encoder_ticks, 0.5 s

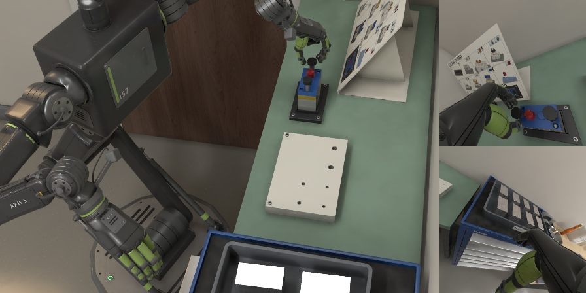R joints 13 82 9 125 76 -83 34, 400 -374 204, 0 0 -100, 100 0 0, 96, tips 15 -12 123, 21 106 124, 4 106 125, -13 107 122, -28 104 102. L joints 114 83 -112 133 56 -93 97, 383 388 135, 1 -1 -100, -67 -75 0, 30, tips 15 -24 125, 24 -69 125, 6 -69 126, -10 -40 66, -21 -39 60. Torso joints 419. Base. Camera 1031 -796 1302, -44 51 -74, 82 57 -10
2199,2981,2155,3471,2908,1109,2431,96,15,-12,123,21,106,124,4,106,125,-13,107,122,-28,104,102,3346,2991,769,3562,2690,986,3153,30,15,-24,125,24,-69,125,6,-69,126,-10,-40,66,-21,-39,60,419,0,0,2048

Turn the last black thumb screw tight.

2202,2984,2153,3470,2911,1110,2432,96,15,-12,123,21,106,124,4,106,125,-13,107,122,-28,104,102,3336,2766,728,3370,2949,758,3747,18,15,-30,124,24,-65,125,6,-63,125,-10,-40,65,-21,-39,60,418,0,0,2048
